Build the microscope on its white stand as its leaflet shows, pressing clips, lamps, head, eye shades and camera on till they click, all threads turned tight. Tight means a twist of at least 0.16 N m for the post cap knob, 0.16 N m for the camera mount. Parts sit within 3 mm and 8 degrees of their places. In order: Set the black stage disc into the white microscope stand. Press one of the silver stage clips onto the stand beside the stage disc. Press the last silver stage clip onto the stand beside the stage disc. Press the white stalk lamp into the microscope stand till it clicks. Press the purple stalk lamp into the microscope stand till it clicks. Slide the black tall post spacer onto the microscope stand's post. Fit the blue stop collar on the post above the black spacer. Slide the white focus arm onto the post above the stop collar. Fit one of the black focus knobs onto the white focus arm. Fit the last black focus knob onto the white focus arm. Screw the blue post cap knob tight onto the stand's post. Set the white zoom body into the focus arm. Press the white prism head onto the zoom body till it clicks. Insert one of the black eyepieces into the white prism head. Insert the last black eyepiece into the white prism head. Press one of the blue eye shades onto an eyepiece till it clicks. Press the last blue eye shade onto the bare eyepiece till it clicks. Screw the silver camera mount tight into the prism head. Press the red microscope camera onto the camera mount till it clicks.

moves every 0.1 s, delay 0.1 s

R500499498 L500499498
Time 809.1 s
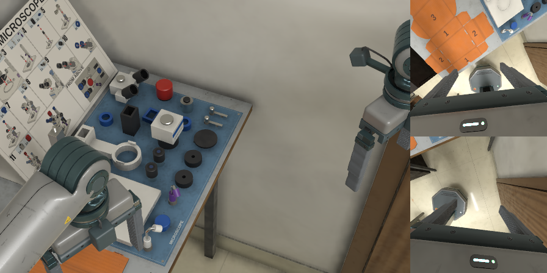C550 R577715413500600500575500566128e656637383 L460727368500600500575500566128e419680297

R500496498 L500497498
R500491498e498492502 L500491499e501493501
R500485499e498486502 L500486499e501487501
R500484498e498484502 L500484499e501486501
R500490498
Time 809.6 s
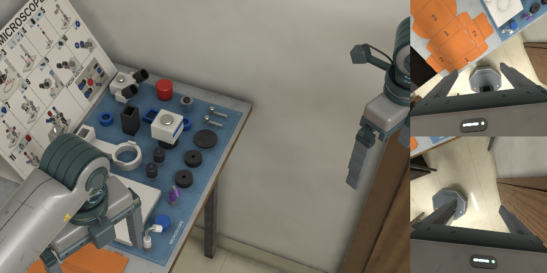C550 R577712413500600500575500566128e656634383 L460724369500600500575500566128e419677297

hold
hold
hold
B504499504
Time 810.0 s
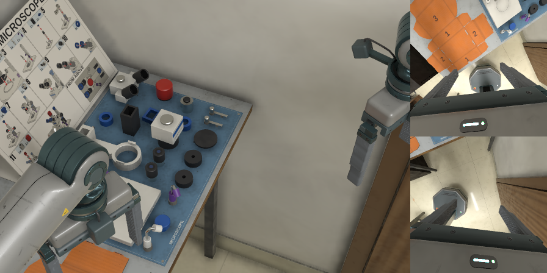C550 R577710413500600499575500566128e656633383 L460723369500600500575500566128e419676297

B513495513
B525491526
B537487537
B545484545
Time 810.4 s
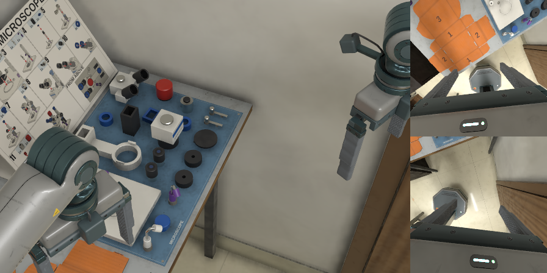C550 R567710419499600500571500570128e644633398 L452722369500600500572500570128e413676296

B550482550
B551483552
L502497495 B548484549
B541486542
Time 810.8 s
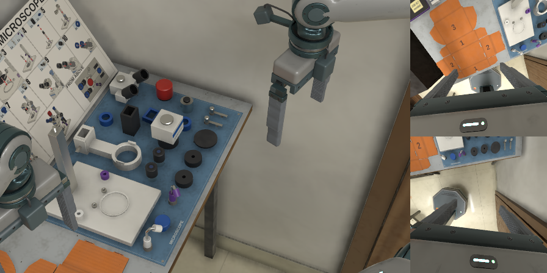C550 R534711440500600499560501580128e614633429 L428723374500600499561500579128e401676294

B531489532
B519493520
hold
hold
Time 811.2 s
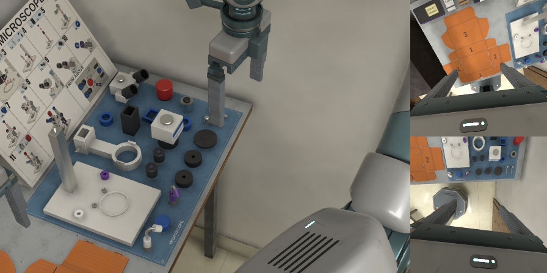C550 R515711448501600499554500584128e600633441 L415723373500600500554500584128e395676292

hold
hold
hold
hold
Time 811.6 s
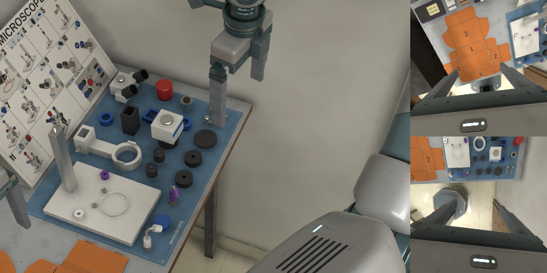C550 R516710447500600500554500584128e600633441 L416723372500600500554500584128e396676292

hold
hold
hold
hold
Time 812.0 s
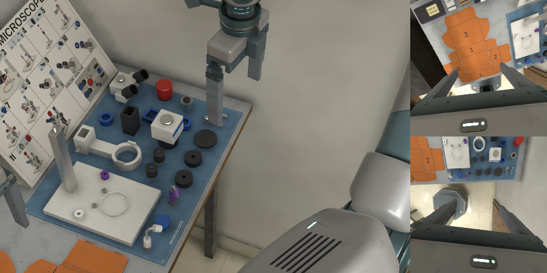C550 R516710448500600500554500584128e600633441 L416723373500600500554500584128e396676293

hold
hold
hold
R502499499
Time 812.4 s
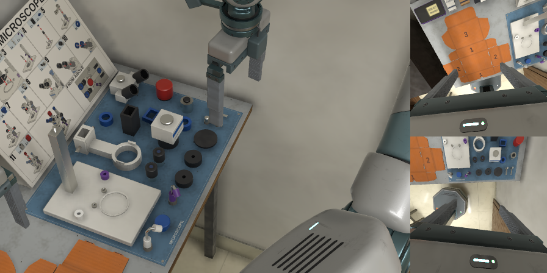C550 R515710448500600499554500584128e600633441 L415723373500600500554500584128e396676293

R503499500500501500500
R505499501500501501500
R506499503500502501500
R508499504500502501500e508504499
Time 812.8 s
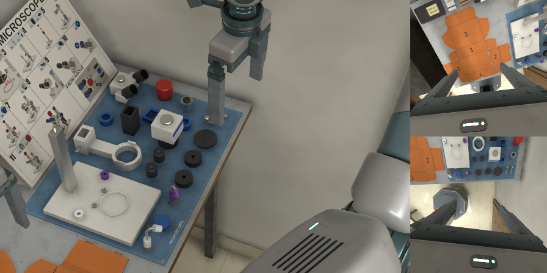C550 R516710448500600499554501584128e602634441 L416723373500600500554500584128e396676293

R510499506500503501500e509504498
R511500507500503502500e511506498
R513500507500504502500e513509499
R514502508499504502500e515511499
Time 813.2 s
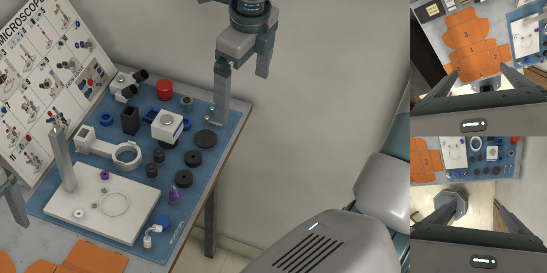C550 R519711451498600499557502582128e606637440 L416723373500600500554500584128e396676293

R516503509499505502500e516513499
R516504509499505502500e516513499
R517504509499505502500
R517506509499505503500
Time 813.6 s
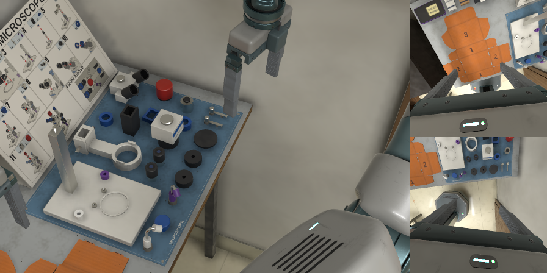C550 R524712454495600498561505579128e612642440 L416723373500600500554500584128e396676293

R517507509498504503500
R516510508498504503500
R515511508497504503500
R514513506497504503500e515526502
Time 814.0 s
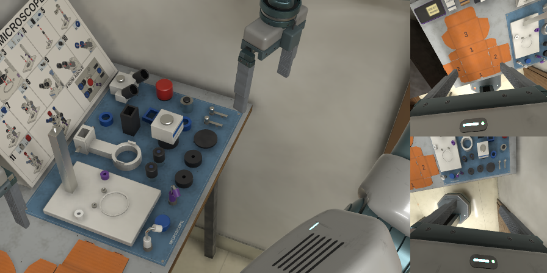C550 R530715457491599496565509575128e619649440 L416723373500600500554500584128e396676293

R512514506497504503500e514529504
R511516504497503503500e512532505
R508517504497502503500e509531506
R506518503496501503500e508534507
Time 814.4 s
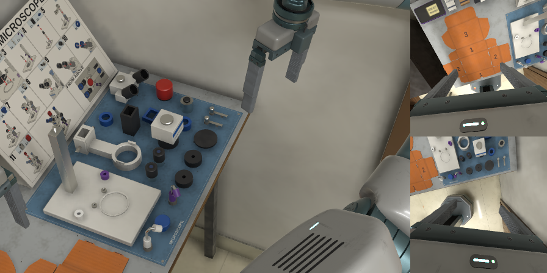C550 R533720460487599492568515572128e624659440 L416723373500600500554500584128e396676293

R503519502496501503500e504535509
R500520501496500502500e501537511
R497520500496499502500e498537512
R494520498496498502500e494536513
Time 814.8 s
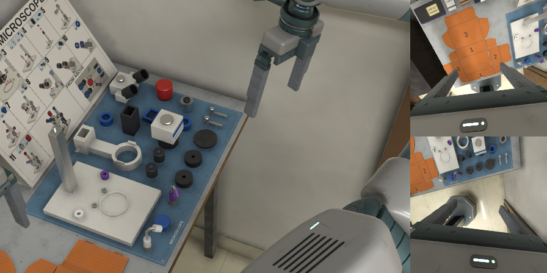C550 R534727461483598487568521571128e626670443 L416723373500600500554500584128e396676293

R491519498497497502500e492534513
R488518497497497501500e490533514
R486517497498496501500e484531516
R483515496498496501500e483529516
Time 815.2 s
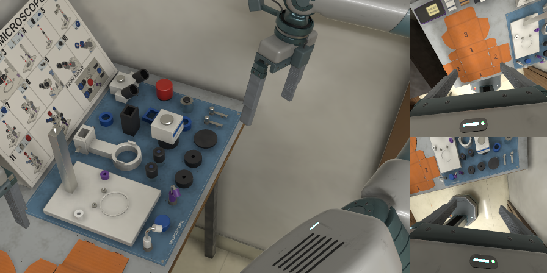C550 R531733461482597483565525572128e623680447 L416723373500600500554500584128e396676293

R481514496499495501500e480525516
R480512496499494500500e479521516
R480510496500494500500e476518516
R479508496501493499500e475516516
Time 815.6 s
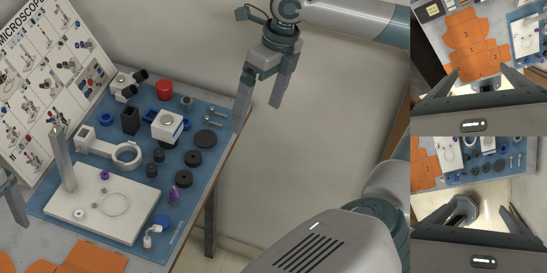C550 R525738460482596480560527575128e617687451 L416723373500600500554500584128e396676292

R479507496501493499500e474514515
R479504497502493499500e473509515 Le501500502
R479503497502493499500e473506514 Le501501502
R479501498503494498500e473502513 Le501501502
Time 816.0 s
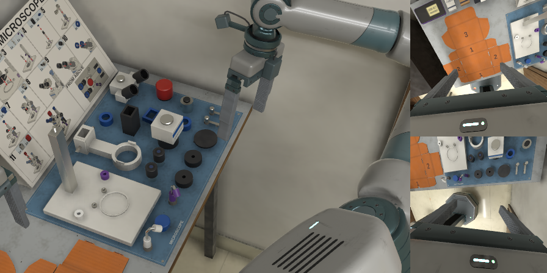C550 R518741459485597480554525580128e609691456 L416723373500600500554500584128e396676293

R480499498504494498500e472500513
R481496499505494497500e473496512 Le501501502
R483495500505494497500e473494510
R484494500505494497500e475492509
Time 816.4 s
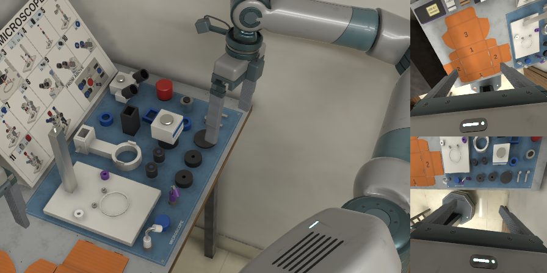C550 R511741459489598483549520585128e601690460 L416723373500600500554500584128e396676293

R486493501505495497500e477491508
R487493501505495497500e478489507
R488492502505495497500e481488506
R490492502506496497500e482488505
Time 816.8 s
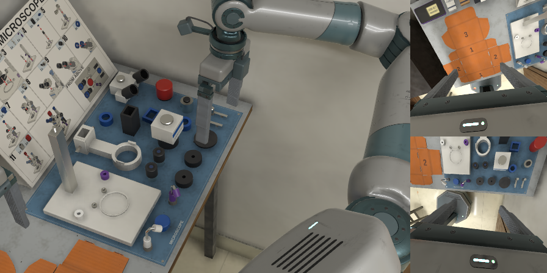C550 R506739460493599488544514588128e594687462 L416723373500600500554500584128e396676293

R491491503506496498500e484489504
R493491503505497498500e484491504
R493491503505497498500e486488503
R494492502504498498500
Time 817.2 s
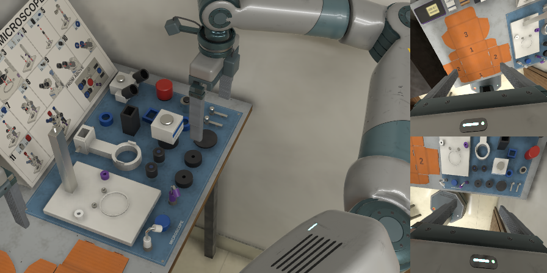C550 R503736461497600494541507591128e589683463 L416723373500600500554500584128e396676293

R495493502504498498500
R496493502503498498500
R497494501503499498500e491493502
R499495501503499499500e492493501
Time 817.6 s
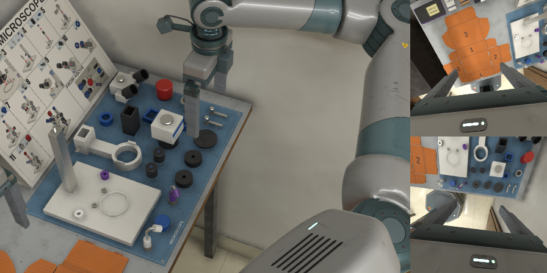C550 R501735462499600498539503592128e586681464 L415723373500600500554500584128e396676293

R499495500e496492500
Re496495500
hold
hold
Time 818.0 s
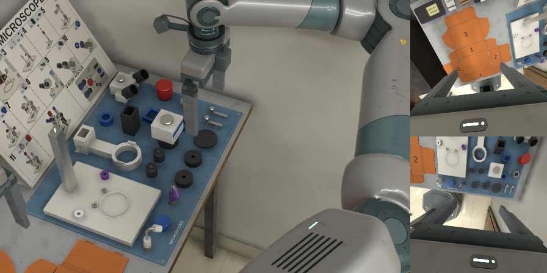C550 R501733463500600500538500592128e586679463 L416723373500600500554500584128e396676293

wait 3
R501498498
R501498497
hold
hold
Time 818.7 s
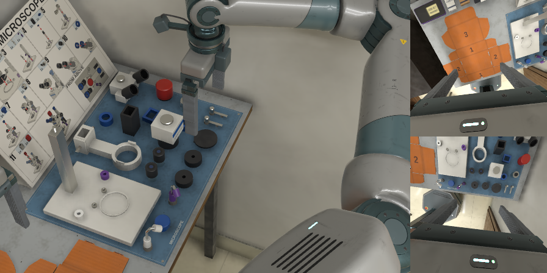C550 R501733463500600500538500592128e586679463 L416723373500600500554500584128e396676293

hold
R500494501
R501492505500498499460
R501504515500494499460
R501523525500489500460
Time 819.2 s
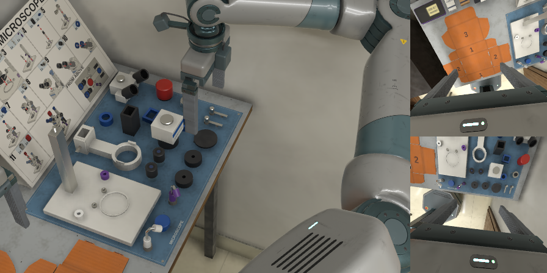C550 R501732464500600500537500593101e585679463 L416723373500600500554500584128e396676293

R501543532500486500481
R502555535501483500500
R502561535501482500500
R502562533501481500500
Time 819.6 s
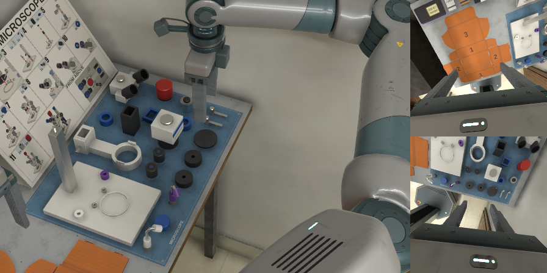C550 R501746474501600499522501598069e585684464 L416723373500600500554500584128e396676293

R501563531501481500500e491516503
R501564529501481500500e488514503
R501562526501482501500
R501558521501484501500
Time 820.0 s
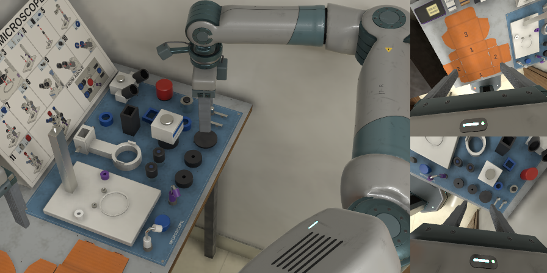C550 R501767485501600499500501600069e583689465 L416723373500600500554500584128e396676292

R502546513501488501500
R501532507
R500517502
R500506500501499500500
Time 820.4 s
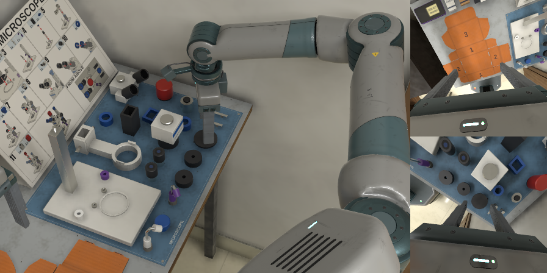C550 R502782490501600499487501599069e580693465 L416723373500600500554500584128e396676292

R500501499
hold
hold
hold
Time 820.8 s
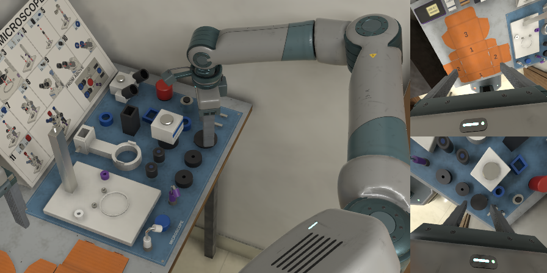C550 R502784490501600500487500599069e580693465 L416723373500600500554500584128e396676292

hold
R500505499
R499511499
R499516500
R499516500500500501500
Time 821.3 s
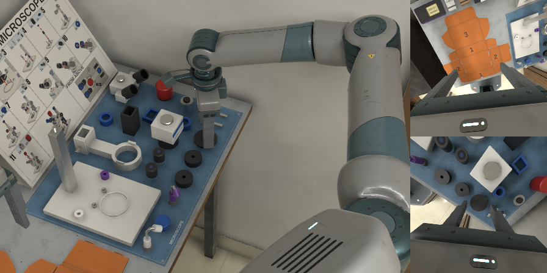C550 R501787490501600500487500599069e579694465 L416723373500600500554500584128e396676293

R500512499
hold
hold
R500499498501500500460
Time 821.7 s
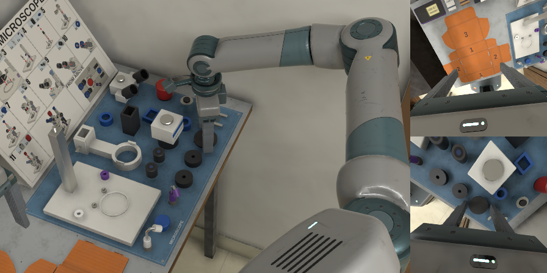C550 R501790490500600500487500599069e579695465 L416723373500600500554500584128e396676293

R500498499501500500460
R501498499500500500460
R501498499500500500490
R501499499500500500490
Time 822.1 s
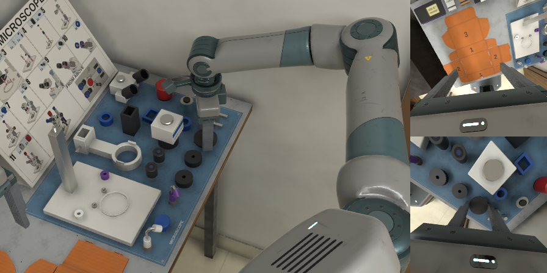C550 R501790490500600500487500599056e579695465 L416723373500600500554500584128e396676293

R500499498500500500490
hold
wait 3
R501492499
R500485497
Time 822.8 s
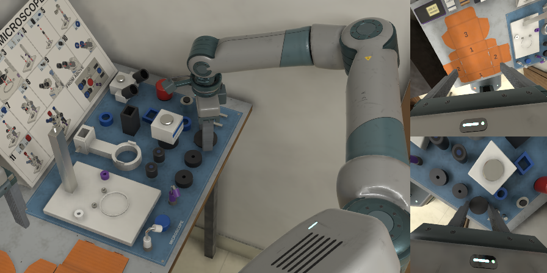C550 R501790490500600500487500599056e579695465 L416723373500600500554500584128e396676293

R497476488500501500500e500490501
R492470475500503500500
R485469460500505500500
R477471448500506500500
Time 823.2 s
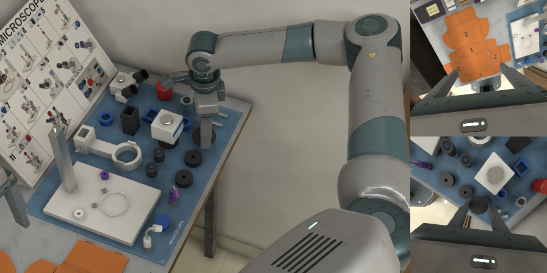C550 R499781484500600500490500599056e580692465 L416723373500600500554500584128e396676292

R469475444500507500500
R462478444500507500500
R455483448499507500500e455493505
R449488451499507500500e445493503
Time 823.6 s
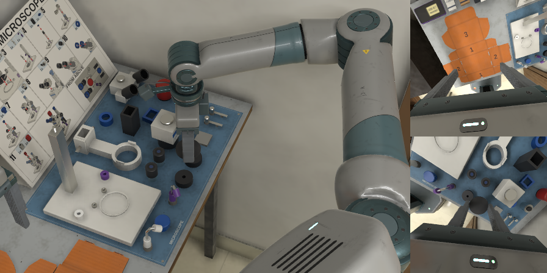C550 R488774466500600501498499600056e572690466 L416723373500600500554500584128e396676293

R445495455499507500500e439495502
R443501457500506500500e436500499
R442504459500506500500e434502496
R443510460500506500500e432505492
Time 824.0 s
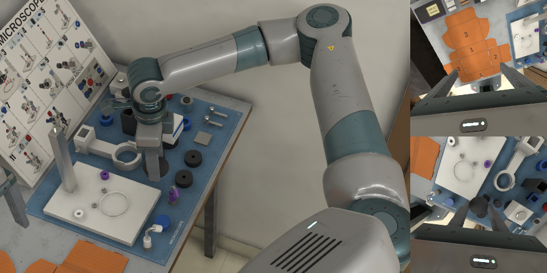C550 R469774452501600500505500600056e551689466 L415723373500600500554500584128e396676293

R446515464500507501500e438507490
R453519468500506501500
R467519478
R481517487
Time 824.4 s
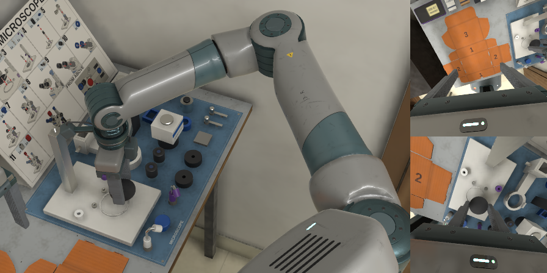C550 R453780441501600500512500599056e533691463 L415723373500600500554500584128e396676293

R493512494
hold
hold
hold
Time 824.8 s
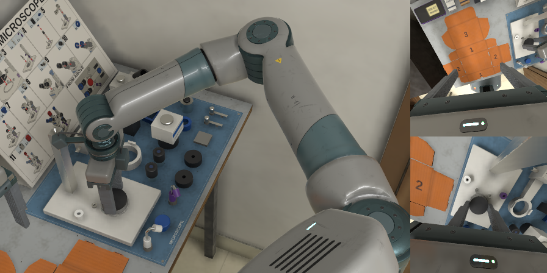C550 R451783440500600500512500599056e531693462 L416723373500600500554500584128e396676293

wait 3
R500503499
R500507498
R500510498
R501509499
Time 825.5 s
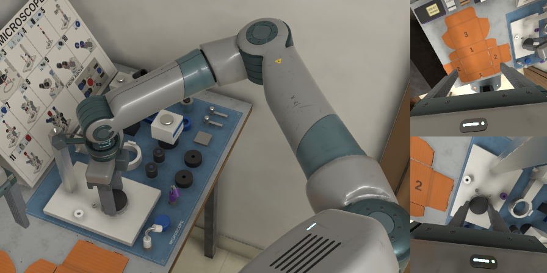C550 R451784440500600500512500599056e530694462 L416723373500600500554500584128e396676293

R501506499
hold
hold
R501500498500500500516
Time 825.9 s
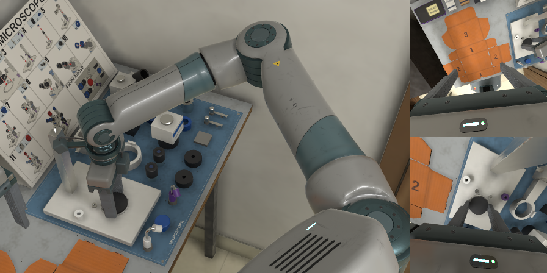C550 R451786440500600500512500599056e530695462 L416723373500600500554500584128e396676293

R501498498
R501492499
R503484501
R511474509501502501500
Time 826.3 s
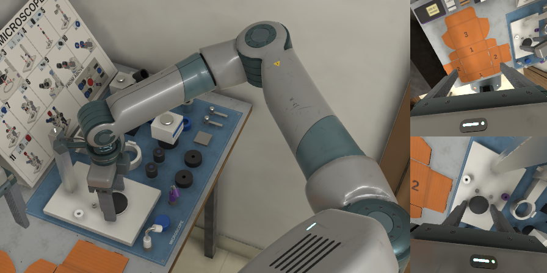C550 R451786440500600500512500599072e531694463 L415723373500600500554500584128e396676293

R522468519501504502460
R533467531501505503460e545485510
R540469541501505504460e553485509
R544474547501506504487
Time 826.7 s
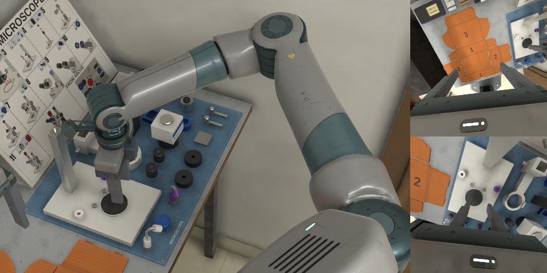C550 R458776447497600501516500599032e544689466 L416723373500600500554500584128e396675293

R544478551501506503500
R544481553501506503500
R543484554501506503500e550498500
R543488555501506503500e549498498
